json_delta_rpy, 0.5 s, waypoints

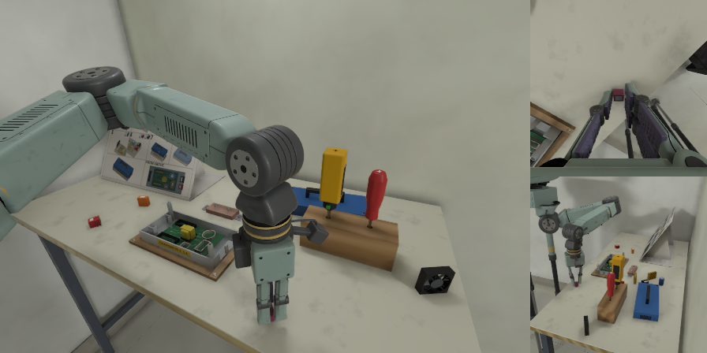R 500 -215 837, 0 0 -100, -78 -63 0, 20. Base. Camera 274 -333 1182, 80 42 -43, 46 -89 -3

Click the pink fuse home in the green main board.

{"arm": {"position": {"x": -0.1, "y": 0.5, "z": 4.1}, "grip": 0.00}, "base": {"forward": -0.2, "left": 0.1, "turn_left": 0.0}}
